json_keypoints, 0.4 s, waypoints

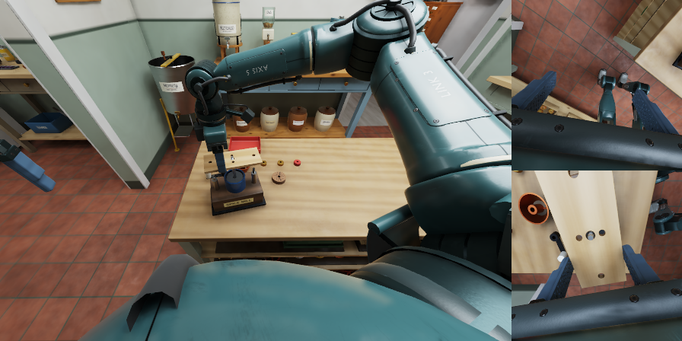R 480 -80 201, 0 0 -100, -99 16 0, 71. L 421 292 300, 0 0 -100, 0 -100 0, 110. Base. Head -23 46. Camera 104 -31 527, 64 -27 -72, -39 -92 0
{"right": {"points": [479.6, -79.7, 321.2, 524.7, -86.8, 201.2, 434.8, -72.5, 201.1]}, "left": {"points": [420.8, 291.9, 419.8, 420.8, 227.0, 299.8, 420.7, 357.0, 299.8]}, "base": [0.0, 0.0, 0.000], "head": [-0.398, 0.799]}

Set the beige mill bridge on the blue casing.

{"right": {"points": [478.9, -79.5, 272.2, 518.7, -85.8, 152.2, 439.2, -73.1, 152.2]}, "left": {"points": [420.8, 292.0, 419.7, 420.9, 227.0, 299.7, 420.7, 357.0, 299.7]}, "head": [-0.397, 0.798]}
